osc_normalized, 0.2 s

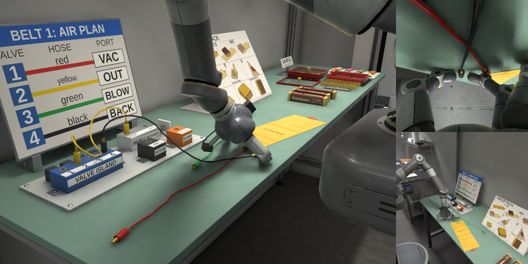R 461 -252 10, -25 -61 -75, 87 -49 11, 22, tips 0 -24 158, 30 124 157, 0 22 160, -30 123 159. Camera 14 598 406, 58 -75 -34, -79 -61 1

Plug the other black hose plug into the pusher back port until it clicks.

[0.000, 0.000, 0.000, 0.000, 0.000, 0.000, 0.83, 0.000, 0.031, -0.001, 0.000, 0.000, 0.000, 0.000, -0.031, 0.000, 0.000, 0.000, 0.000]
